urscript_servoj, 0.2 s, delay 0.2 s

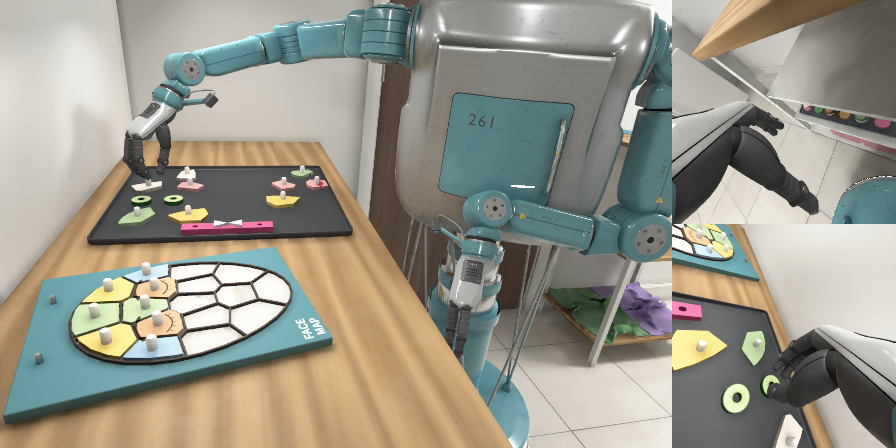R joints 108 127 -109 97 90 -42 -11, 252 -674 877, 0 0 -100, 94 -35 0, 18, tips 15 30 125, 24 63 125, 7 63 125. L joints 13 9 -72 108 -22 -92 70, 269 -21 681, -13 0 -99, -99 0 13, 96, tips 15 12 123, 21 -106 124, 4 -106 125. Torso joints 265. Base. Camera 975 -53 1181, -87 -26 -42, -31 95 6
servoj([1.8814, 2.2156, -1.9041, 1.6997, 1.5695, -0.7279, -0.1911]) # right
rq_move(208) # right
set_thumb([0.015, 0.030, 0.125]) # right
set_index([0.024, 0.063, 0.125]) # right
set_middle([0.007, 0.063, 0.125]) # right
servoj([0.2272, 0.1546, -1.2529, 1.8932, -0.3798, -1.5982, 1.2220]) # left
rq_move(0) # left
set_thumb([0.015, 0.012, 0.123]) # left
set_index([0.021, -0.106, 0.124]) # left
set_middle([0.004, -0.106, 0.125]) # left
set_torso([0.265])
set_base([0.000, 0.000, 0.0000])

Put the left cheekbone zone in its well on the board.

servoj([2.0036, 2.3357, -1.8423, 1.4119, 1.9146, -1.0466, -0.9518]) # right
rq_move(207) # right
servoj([0.2272, 0.1545, -1.2530, 1.8942, -0.3801, -1.5994, 1.2217]) # left
set_base([0.000, 0.000, -0.0002])
